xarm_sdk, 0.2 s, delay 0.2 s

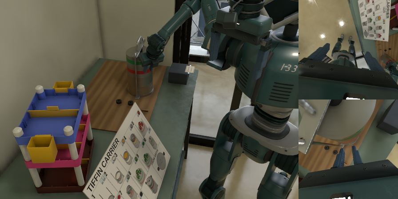R 81 -602 197, -13 -43 -90, -96 27 1, 24. L 352 17 587, 0 0 -100, 0 -100 0, 110. Base. Camera 889 318 916, -53 -60 -60, -74 67 -1
right.set_servo_cartesian([81.5, -601.6, 197.2, 179.4, -26.4, -105.2])
right.set_gripper_position(184)
left.set_servo_cartesian([351.7, 16.7, 586.7, 179.9, 0.0, 0.0])
left.set_gripper_position(850)
base.move(0.0, 0.0, 0.0)

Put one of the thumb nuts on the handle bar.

right.set_servo_cartesian([90.7, -598.4, 193.4, 179.4, -26.4, -105.4])
right.set_gripper_position(339)
left.set_servo_cartesian([352.2, 16.2, 586.3, 180.0, 0.0, 0.0])
base.move(-0.1, -0.1, 0.0)
